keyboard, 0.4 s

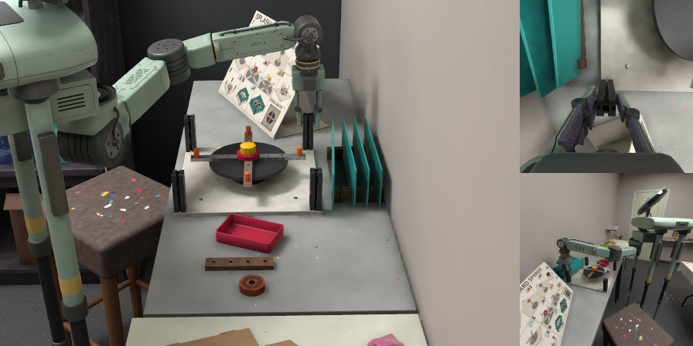R 116 820 1841, 2 100 1, -100 2 -1, 33. Base. Camera 908, -1 47 88, 100 2 0

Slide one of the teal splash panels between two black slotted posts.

> r9 z5
